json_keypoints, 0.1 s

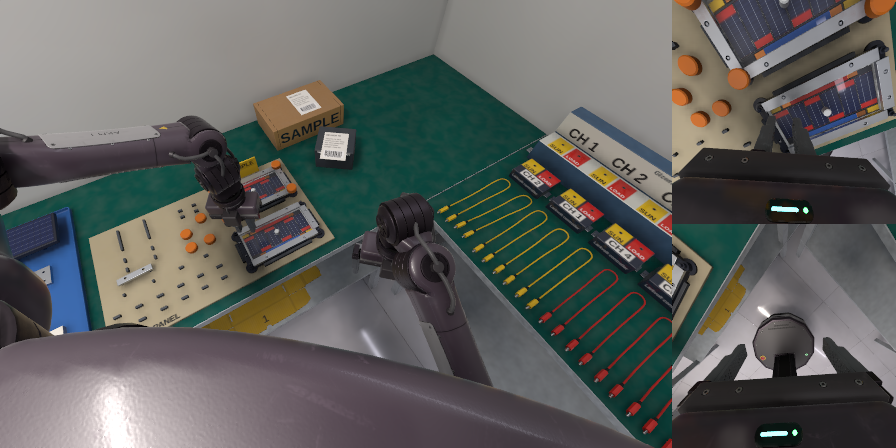R 374 -32 142, 0 0 -100, 0 -100 0, 110. L 452 326 71, 1 0 -100, 21 -98 1, 24. Camera 122 17 721, 51 11 -85, 21 -98 0
{"right": {"points": [373.8, -32.2, 262.0, 373.5, 32.6, 141.9, 373.5, -97.4, 142.2]}, "left": {"points": [451.7, 326.0, 191.3, 457.0, 304.1, 71.4, 447.7, 347.0, 71.1]}}

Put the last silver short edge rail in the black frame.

{"right": {"points": [373.9, -32.3, 262.0, 373.7, 32.5, 141.9, 373.6, -97.5, 142.2]}, "left": {"points": [417.1, 377.6, 191.2, 417.5, 356.0, 71.2, 417.4, 399.8, 71.3]}}
